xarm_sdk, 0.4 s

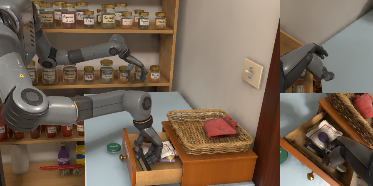R 518 -264 43, -36 -4 -93, 92 11 -36, 12, tips 18 35 122, 25 63 124, 6 63 124, -14 63 121. L 586 343 126, 0 -1 -100, -99 -12 0, 62, tips 17 -7 123, 27 -86 124, 6 -86 125, -16 -86 121. Base. Camera 342 -1144 630, 17 92 -36, 99 -16 4
right.set_servo_cartesian([518.3, -264.5, 43.2, -158.6, -0.1, 96.5])
right.set_gripper_position(103)
right.move_thumb(17.7, 34.8, 122.2)
right.move_index(24.9, 62.8, 124.3)
right.move_middle(5.6, 63.2, 123.9)
right.move_ring(-14.0, 63.1, 120.9)
left.set_servo_cartesian([586.3, 343.4, 126.2, 179.7, -0.5, -83.1])
left.set_gripper_position(553)
left.move_thumb(17.1, -7.3, 123.4)
left.move_index(27.2, -86.1, 124.4)
left.move_middle(5.6, -86.3, 124.6)
left.move_ring(-16.1, -86.3, 121.0)
base.move(0.0, 0.0, 0.0)

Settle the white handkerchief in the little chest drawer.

right.set_servo_cartesian([518.2, -263.5, 36.0, -158.7, 0.0, 96.6])
right.set_gripper_position(0)
right.move_thumb(17.8, 43.9, 119.2)
right.move_index(24.0, 56.0, 122.3)
right.move_middle(5.6, 60.8, 123.0)
right.move_ring(-14.0, 61.2, 120.0)
left.set_servo_cartesian([586.4, 343.5, 126.3, 179.7, -0.5, -83.1])
left.set_gripper_position(551)
left.move_thumb(17.3, -7.3, 123.4)
left.move_index(26.8, -86.4, 124.4)
left.move_middle(5.6, -86.7, 124.6)
left.move_ring(-15.8, -86.7, 121.0)
